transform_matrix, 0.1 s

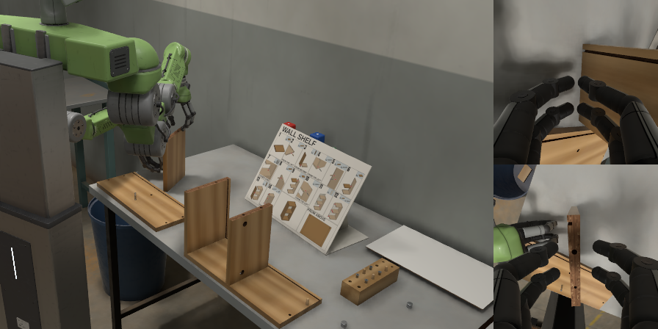R 598 28 226, 0 -1 -100, 17 -98 1, 40, tips 18 -28 147, 18 28 147, -18 28 147, -18 -28 147. L 581 93 49, 12 -66 -74, 13 -73 67, 3, tips 19 10 147, 18 -9 147, -18 -9 146, -18 10 147. Base. Camera -932 -1029 909, 82 41 -41, 47 -88 5
right matrix: 0.985 0.173 -0.001 0.598 0.173 -0.985 -0.008 0.028 -0.002 0.007 -1.000 0.226; gripper: 0.040; thumb: 0.018 -0.028 0.147; index: 0.018 0.028 0.147; middle: -0.018 0.028 0.147; ring: -0.018 -0.028 0.147
left matrix: 0.984 0.132 0.120 0.581 0.178 -0.730 -0.660 0.093 0.001 0.671 -0.742 0.049; gripper: 0.003; thumb: 0.019 0.010 0.147; index: 0.018 -0.009 0.147; middle: -0.018 -0.009 0.146; ring: -0.018 0.010 0.147
base: 0.000 0.000 0.000

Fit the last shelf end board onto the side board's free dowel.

right matrix: 0.985 0.173 0.000 0.598 0.173 -0.985 -0.007 0.029 -0.002 0.007 -1.000 0.221; gripper: 0.038; thumb: 0.018 -0.026 0.147; index: 0.018 0.026 0.147; middle: -0.018 0.026 0.147; ring: -0.018 -0.027 0.147
left matrix: 0.984 0.132 0.120 0.581 0.178 -0.731 -0.659 0.093 0.001 0.670 -0.743 0.048; middle: -0.018 -0.009 0.147; ring: -0.018 0.009 0.146
